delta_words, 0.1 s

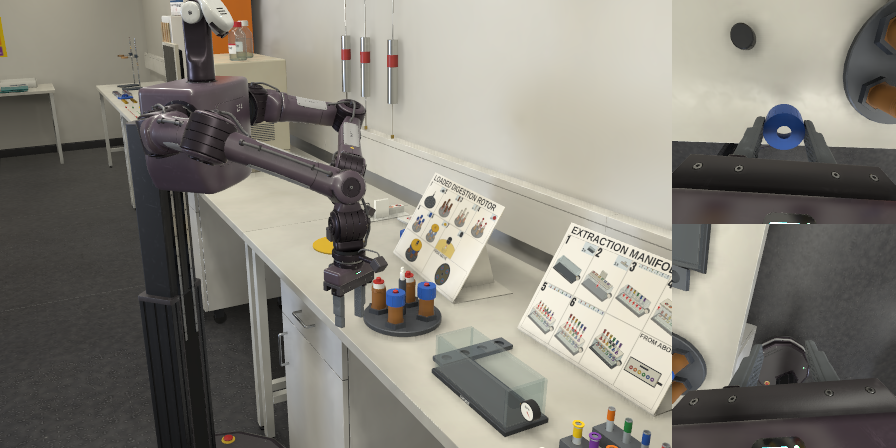R 14 640 1279, 0 100 0, -66 0 -75, 53. L 5 709 1745, 0 100 0, 37 0 -93, 47. Base. Camera 810, -1 32 95, 100 2 0

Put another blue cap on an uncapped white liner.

R right 0 tipaway 0 L right 18 up 20 near 17 ccw 18 close 10 B500500500
